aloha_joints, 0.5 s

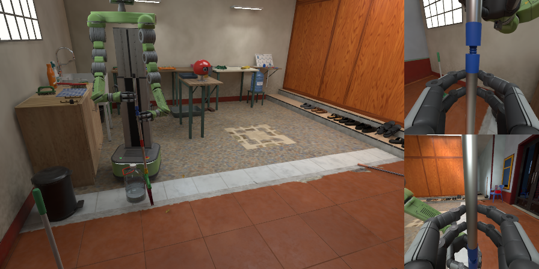R joints -13 22 25 17 125 -106 8, 499 156 951, -17 99 1, 99 17 0, 15, tips 18 -15 146, 18 16 146, -18 16 146, -18 -15 146. L joints 32 11 -2 35 129 -97 -18, 496 165 784, 71 -71 -1, -71 -71 -1, 14, tips 19 15 146, 18 -15 147, -18 -15 146, -18 15 145. Torso joints 773. Base. Camera 2139 560 1347, -92 5 -39, 4 100 2
[0.550, 0.188, -0.041, 0.619, 2.246, -1.685, -0.318, 0.11, 0.019, 0.015, 0.146, 0.018, -0.015, 0.147, -0.018, -0.015, 0.146, -0.018, 0.015, 0.145, -0.225, 0.388, 0.438, 0.299, 2.184, -1.848, 0.134, 0.12, 0.018, -0.015, 0.146, 0.018, 0.016, 0.146, -0.018, 0.016, 0.146, -0.018, -0.015, 0.146, 0.773, 0.000, 0.000, 0.000]

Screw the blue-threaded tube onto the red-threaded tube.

[0.549, 0.193, -0.045, 0.612, 2.258, -1.692, -0.319, 0.00, 0.019, -0.011, 0.132, 0.018, 0.024, 0.122, -0.019, 0.020, 0.125, -0.019, -0.017, 0.129, -0.267, -0.072, 0.750, 0.558, 2.118, -1.423, 0.041, 0.00, 0.018, 0.010, 0.133, 0.018, -0.021, 0.124, -0.018, -0.020, 0.125, -0.018, 0.020, 0.124, 0.773, 0.000, 0.000, 0.000]
